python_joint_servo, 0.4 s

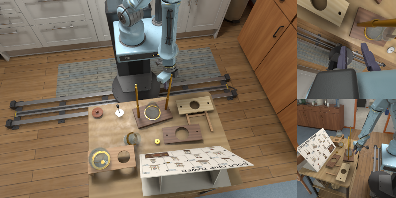R joints -34 31 -12 137 -37 -7 25, 434 159 883, 29 8 -95, 63 -77 12, 33. Torso joints 530. Base. Camera 1001 -48 1742, -49 8 -87, 15 99 0
arm.servo_j([-0.601, 0.539, -0.218, 2.385, -0.646, -0.121, 0.445])
arm.gripper.move(0.033)
torso.move(0.530)
base.move(0.000, 0.000, 0.000)

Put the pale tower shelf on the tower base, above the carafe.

arm.servo_j([-0.521, 0.672, 0.106, 2.163, -0.883, 0.229, 0.210])
torso.move(0.529)
